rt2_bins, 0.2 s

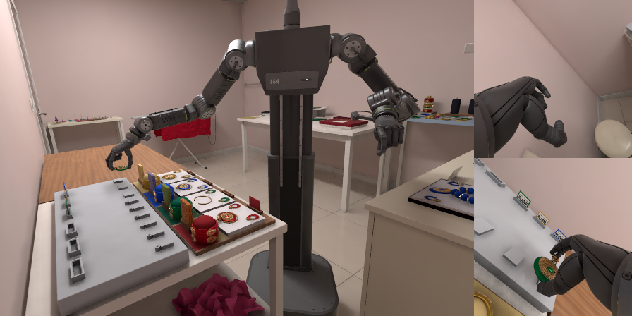R 245 -696 72, 10 -10 -99, 74 -66 14, 57, tips 13 5 104, 20 75 105, 5 76 105, -8 34 53, -18 33 49. L 454 230 184, 37 -6 -93, -91 16 -37, 32, tips 13 -9 91, 13 -70 92, 6 -37 62, -8 -34 55, -18 -33 49. Base. Camera 1180 -4 378, -94 -20 -27, -19 98 -5

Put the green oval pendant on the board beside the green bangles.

0 138 162 138 129 131 128 122 128 128 128 128 128 128 128 128 128 128 128 128 128 128 128 128 128 128 128 128 128 156 128 128 128 128 128 128 128 128 128 128 128 128 128 128 128 128 128 128
